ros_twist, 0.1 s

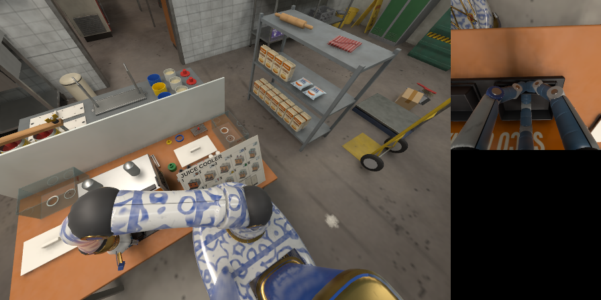R 252 470 35, 5 0 -100, 51 86 2, 0, tips 0 -6 146, 6 3 145, -8 5 145. Base. Camera 1 117 878, 47 -27 -84, -49 -87 0

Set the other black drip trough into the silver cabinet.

twist: {linear: {x: 0.000, y: 0.000, z: 0.000}, angular: {x: 0.00, y: 0.00, z: 0.00}}
gripper: {position: 0.000}
thumb: {thumb_x: 0.000, thumb_y: -0.202, thumb_z: 0.130}
index: {index_x: 0.241, index_y: 0.133, index_z: 0.188}
middle: {middle_x: -0.247, middle_y: 0.144, middle_z: 0.192}
cmd_vel: {linear: {x: 0.000, y: 0.000}, angular: {z: 0.00}}
